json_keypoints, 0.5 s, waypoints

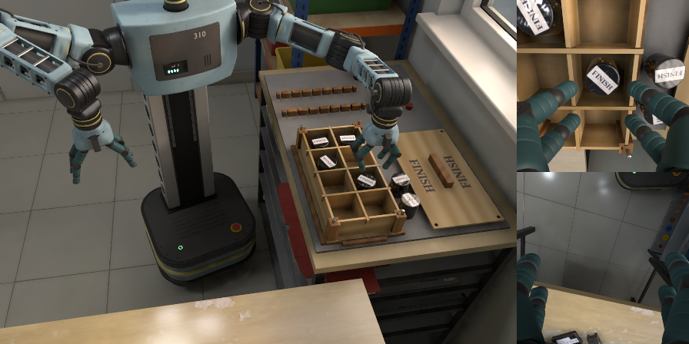R 364 -304 206, 0 0 -100, 0 100 0, 112, tips 19 -66 131, 19 66 131, -19 66 131, -19 -66 131. L 574 332 154, 0 0 -100, 27 96 0, 45, tips 19 30 131, 19 -31 131, -19 -31 131, -19 31 131. Base. Camera 1195 -300 980, -62 30 -72, 42 91 2
{"right": {"points": [363.9, -304.2, 326.4, 363.7, -369.9, 206.3, 363.6, -238.2, 206.5], "thumb": [18.6, -65.8, 131.2], "index": [18.6, 65.7, 131.2], "middle": [-18.6, 65.7, 131.2], "ring": [-18.6, -65.7, 131.2]}, "left": {"points": [574.1, 332.3, 274.3, 582.6, 363.6, 154.3, 564.9, 300.7, 154.4], "thumb": [19.1, 30.5, 130.6], "index": [18.6, -31.0, 130.9], "middle": [-18.6, -31.0, 131.1], "ring": [-18.6, 30.6, 130.9]}, "base": [0.0, 0.0, 0.000]}

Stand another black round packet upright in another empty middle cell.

{"right": {"points": [361.9, -303.4, 327.2, 361.7, -369.1, 207.2, 361.6, -237.4, 207.3]}, "left": {"points": [572.2, 333.5, 274.4, 580.9, 364.7, 154.4, 563.2, 301.7, 154.5], "thumb": [19.1, 30.8, 130.4], "index": [18.6, -31.1, 130.6], "middle": [-18.6, -31.1, 130.7], "ring": [-18.6, 31.1, 131.4]}, "base": [23.1, -7.9, 0.014]}
